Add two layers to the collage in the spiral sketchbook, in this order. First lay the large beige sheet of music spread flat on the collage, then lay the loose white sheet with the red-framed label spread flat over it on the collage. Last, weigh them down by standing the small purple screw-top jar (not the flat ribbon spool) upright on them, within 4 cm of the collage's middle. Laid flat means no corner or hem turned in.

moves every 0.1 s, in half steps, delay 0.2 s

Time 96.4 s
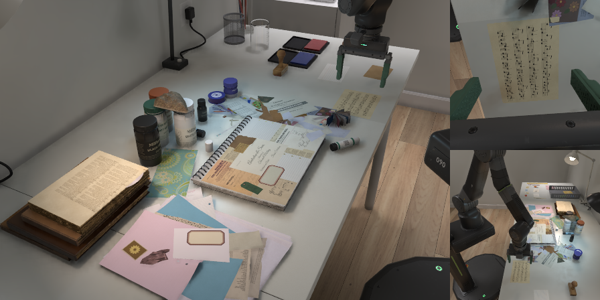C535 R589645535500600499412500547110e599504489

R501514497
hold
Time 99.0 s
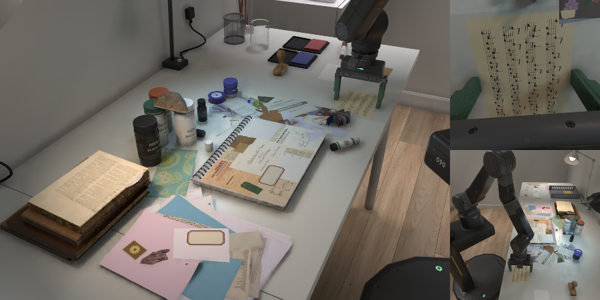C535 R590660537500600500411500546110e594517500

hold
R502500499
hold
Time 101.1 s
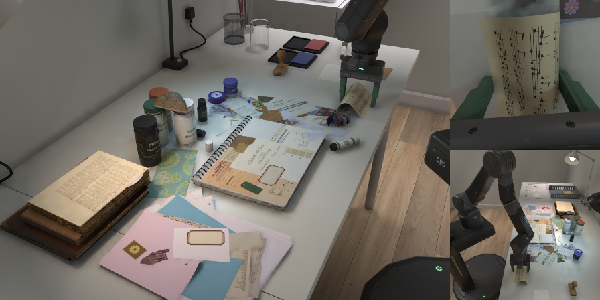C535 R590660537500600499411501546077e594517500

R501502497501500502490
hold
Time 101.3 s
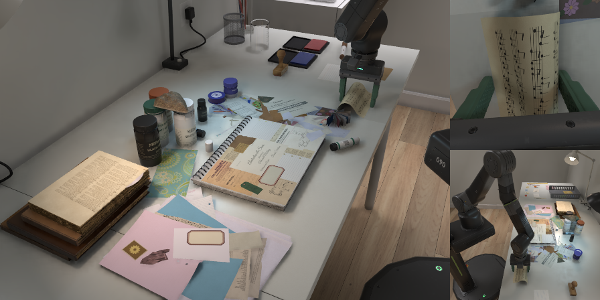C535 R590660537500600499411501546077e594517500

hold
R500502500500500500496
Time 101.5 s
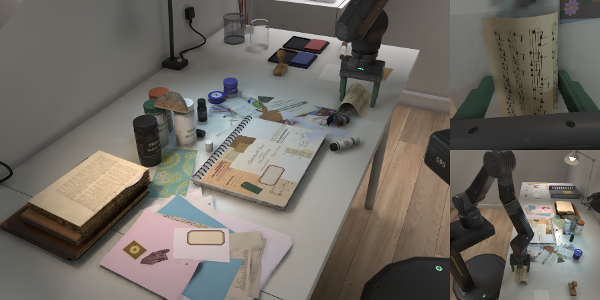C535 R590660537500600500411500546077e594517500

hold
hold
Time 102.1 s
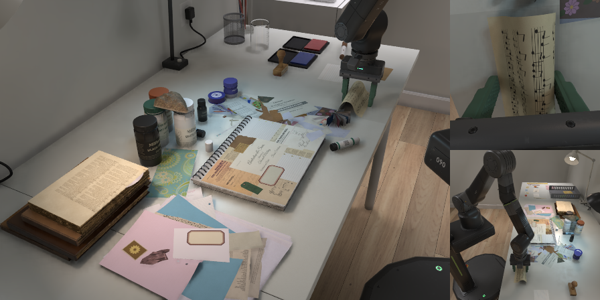C535 R590660537500600499411501546063e594517500

R501466497
R502454499
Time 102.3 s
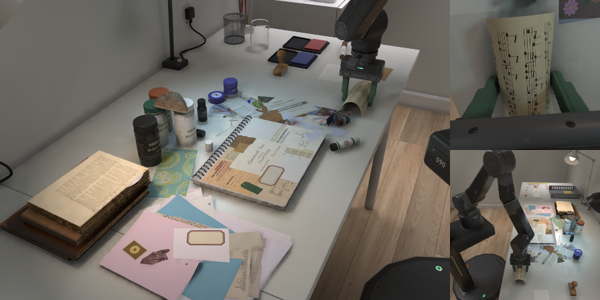C535 R590660537500600499411501546063e594516500

R500450500
R499468498
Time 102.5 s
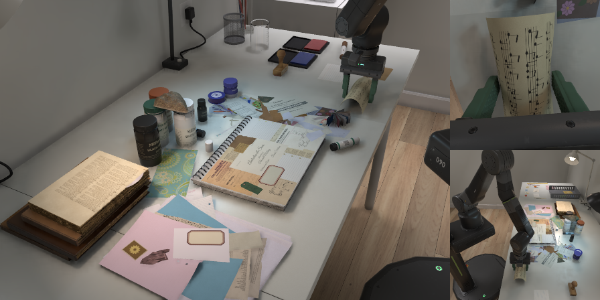C535 R590656537500600500411500546063e595513498

R499488498
hold
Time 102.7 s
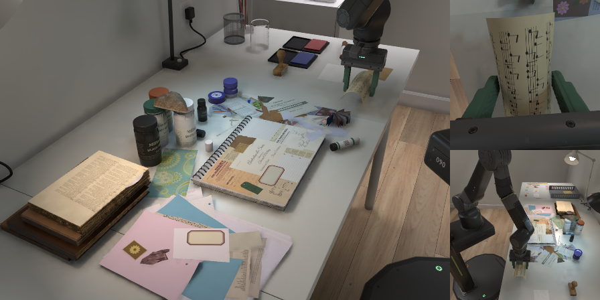C535 R590651537500600500411500546063e597510495

hold
R490480489
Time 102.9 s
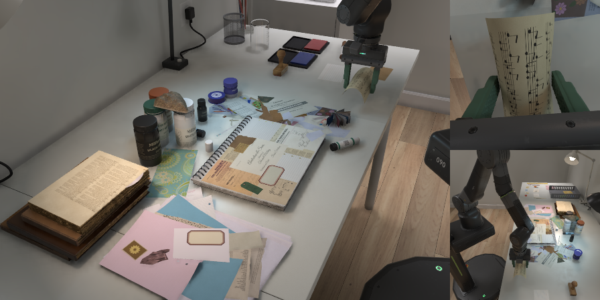C535 R590649537500600500411500546063e597509494

R477462473
R454456453
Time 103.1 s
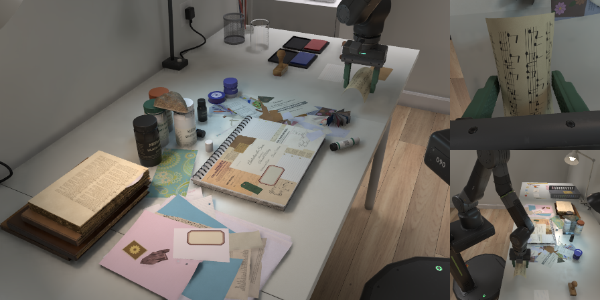C535 R590649537500600499411500546063e598509494

R437464436
R426478426
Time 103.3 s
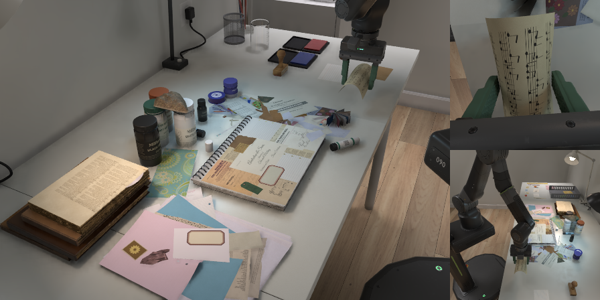C535 R586644533500600500411500546063e597506490

R422492422
R419498421
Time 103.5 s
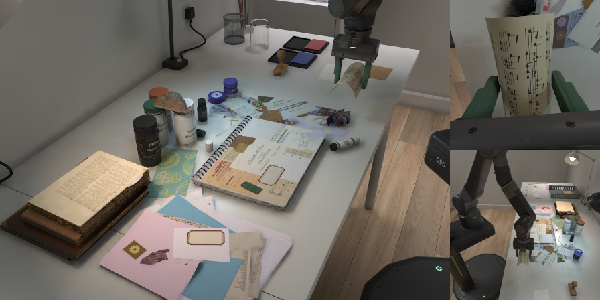C535 R579641526500600500411500546063e595502484

R419500421
R421500420
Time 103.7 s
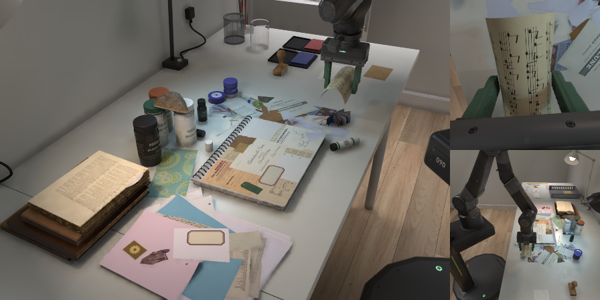C535 R570640518500600500411500546063e590501478

R421502420
R421502420
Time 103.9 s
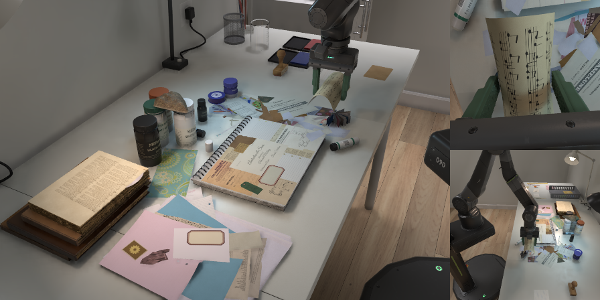C535 R561640509501600500411500546063e585501472

R419500421
R422500422
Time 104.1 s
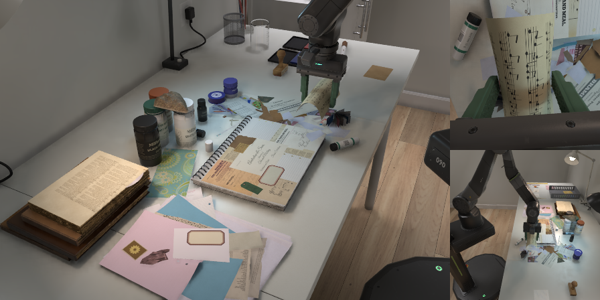C535 R552641501501600500411500546063e581501466

R422500422
R422502422
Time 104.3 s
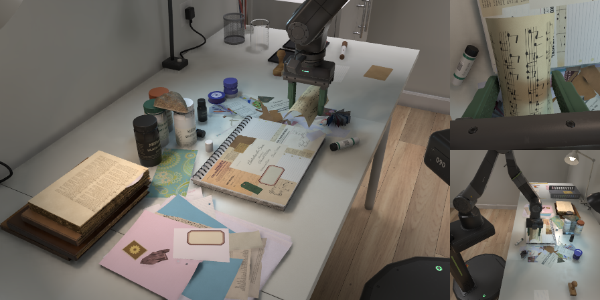C535 R543641492501600500411501546063e576502460

R422504422
R430514429
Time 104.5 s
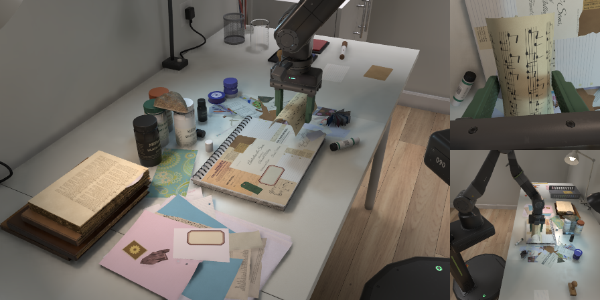C535 R535641484501600500411500546063e573503454

R442528441
R461540459
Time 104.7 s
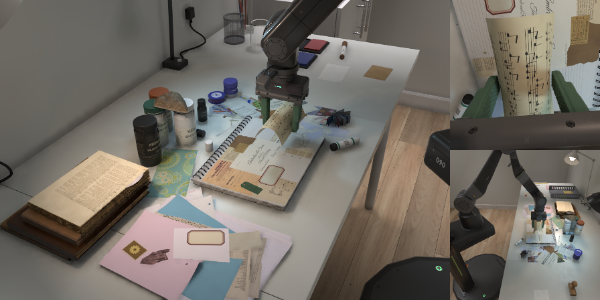C535 R526642475500600500411500546063e568505449

R477544473
R489544485
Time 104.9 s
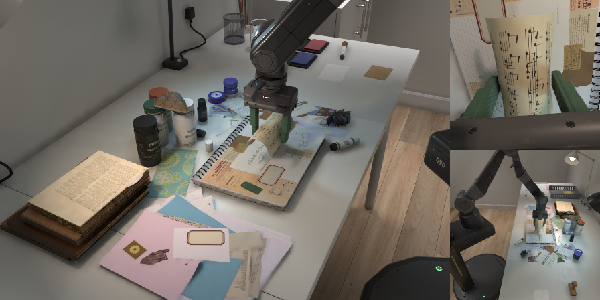C535 R520646470501600500411501546063e564508445

R494538492501500502525
R498522496
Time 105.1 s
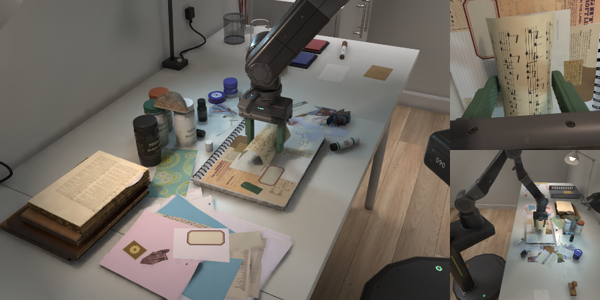C535 R518651467501600500411501546063e560512443

hold
hold
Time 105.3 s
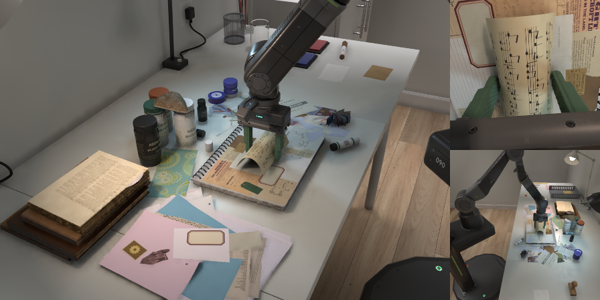C535 R517655467500600500411500546065e557515443

R504498498500500500522
R502496499
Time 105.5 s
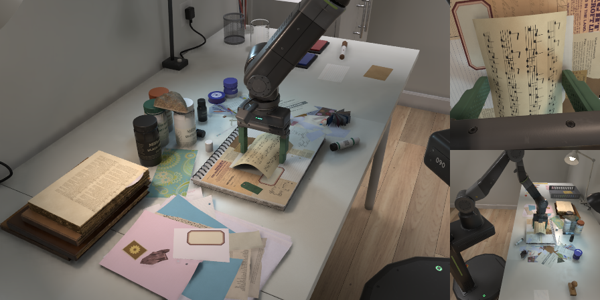C535 R517655467500600500411500546088e556516443

R502494499
R502492499
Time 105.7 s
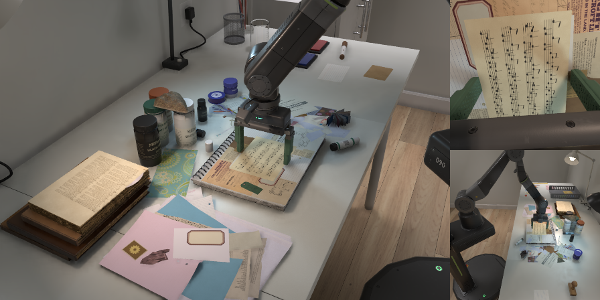C535 R517655467500600500411500546110e556516443

R502490499
R502488499
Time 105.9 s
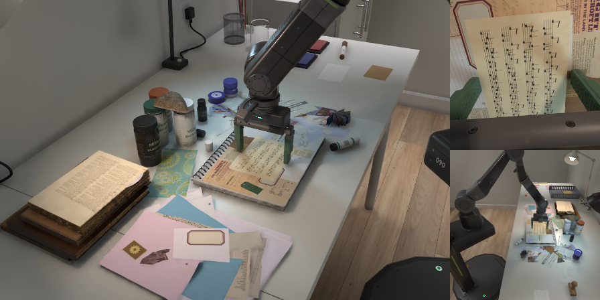C535 R517654467500600500411500546110e557515443

R502490499
hold
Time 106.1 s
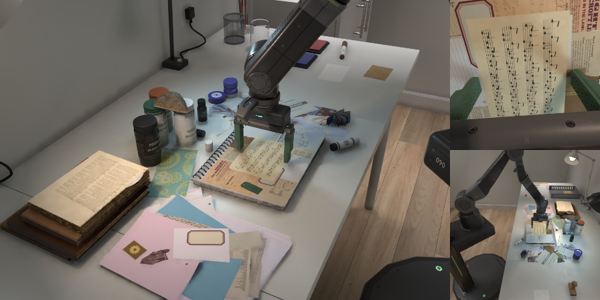C535 R517653467500600500411500546110e557515443

R502496499
R502498499500500500478
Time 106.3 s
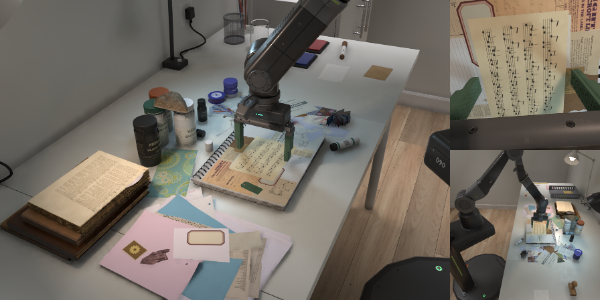C535 R517653467500600500411500546110e558514443

hold
R502498499
hold
